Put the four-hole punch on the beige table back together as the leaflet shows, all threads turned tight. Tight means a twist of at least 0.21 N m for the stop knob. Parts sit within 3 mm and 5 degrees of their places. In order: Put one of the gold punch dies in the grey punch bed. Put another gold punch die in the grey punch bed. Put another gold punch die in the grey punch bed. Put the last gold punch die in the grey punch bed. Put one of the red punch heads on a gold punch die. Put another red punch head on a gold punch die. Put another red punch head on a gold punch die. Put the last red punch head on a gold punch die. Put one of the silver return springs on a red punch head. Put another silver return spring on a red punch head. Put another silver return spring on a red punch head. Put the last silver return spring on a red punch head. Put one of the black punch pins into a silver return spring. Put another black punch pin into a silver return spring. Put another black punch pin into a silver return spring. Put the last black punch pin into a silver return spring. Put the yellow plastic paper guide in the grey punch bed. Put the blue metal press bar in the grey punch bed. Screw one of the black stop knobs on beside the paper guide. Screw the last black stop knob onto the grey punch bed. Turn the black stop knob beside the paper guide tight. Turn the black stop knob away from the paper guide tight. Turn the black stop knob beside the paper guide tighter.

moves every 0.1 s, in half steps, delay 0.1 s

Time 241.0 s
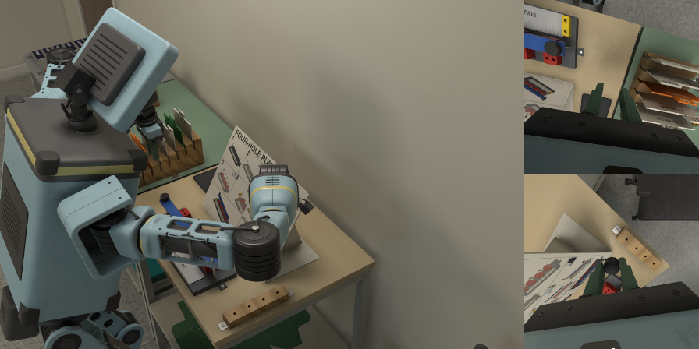C536 R498776545500600499498499400027e492708469 L402776652501600501449499586029e334708686

R400510508499426502500e505500518
R399512510499426502500e508502524
R399512510500426500500e509502534
R401510511500426500500e511502542
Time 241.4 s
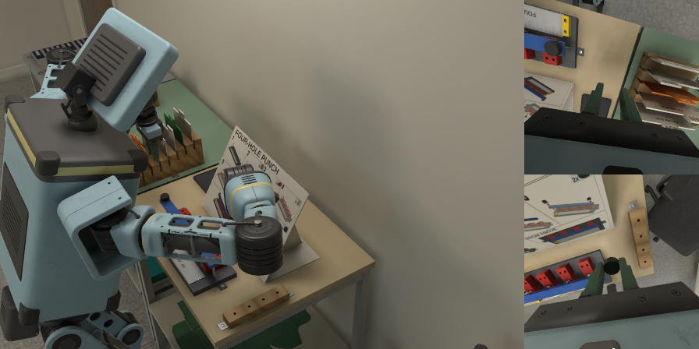C536 R477778547500600499552499415027e493708473 L402776652501600502449499586029e334708686

R409512509499426502500e511504550
R422516508499432502500e510506551
R440532505501456503500
R460548503502480501500
